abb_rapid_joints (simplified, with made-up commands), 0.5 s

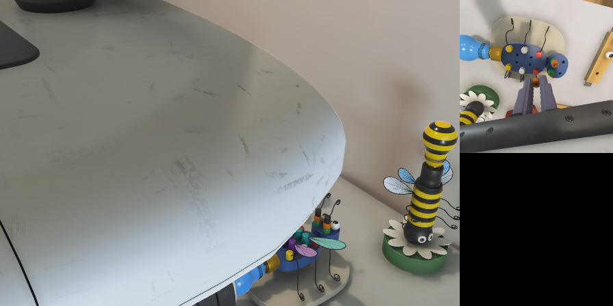R joints -88 95 90 54 -95 -93 12, 568 583 923, 1 -2 -100, -38 93 -2, 12. Torso joints 618. Base. Camera 44 -348 1493, 53 68 -51, 79 -61 0
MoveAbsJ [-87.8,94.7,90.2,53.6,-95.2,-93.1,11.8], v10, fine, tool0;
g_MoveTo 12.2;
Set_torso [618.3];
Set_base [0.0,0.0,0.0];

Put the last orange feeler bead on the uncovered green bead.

MoveAbsJ [-81.1,92.4,91.1,38.5,-93.0,-91.7,20.8], v150, fine, tool0;
g_MoveTo 0.3;
Set_torso [619.2];
Set_base [0.0,0.2,0.0];
